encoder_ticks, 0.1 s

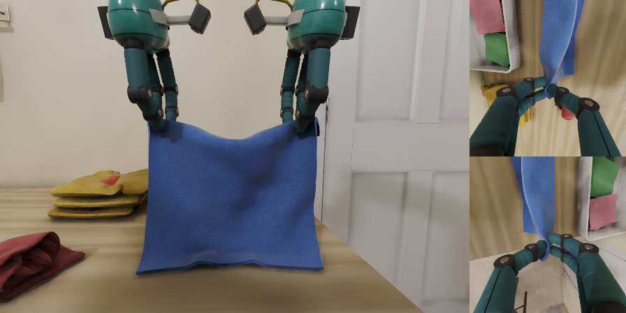R joints 119 61 -61 119 93 -97 86, 467 -88 972, 27 5 -96, 96 0 27, 1, tips 0 -9 143, 12 9 146, -12 9 145. L joints 148 69 -98 121 103 -73 81, 467 105 973, 27 -6 -96, -96 -2 -27, 0, tips 0 7 143, 12 -9 145, -12 -8 145. Torso joints 366. Base. Head 0 6. Camera 185 0 952, 99 0 -10, 0 -100 0
3404,2742,1356,3406,3104,950,3023,1,0,-9,143,12,9,146,-12,9,145,3732,2831,933,3427,3224,1219,2971,0,0,7,143,12,-9,145,-12,-8,145,366,0,0,2048,2049,2114

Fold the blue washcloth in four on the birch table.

3432,2752,1376,3459,3121,931,3079,0,0,2,138,12,-1,141,-12,-2,141,3766,2851,952,3479,3223,1202,3019,0,0,-4,138,12,1,141,-12,1,141,366,0,0,2048,2049,2114
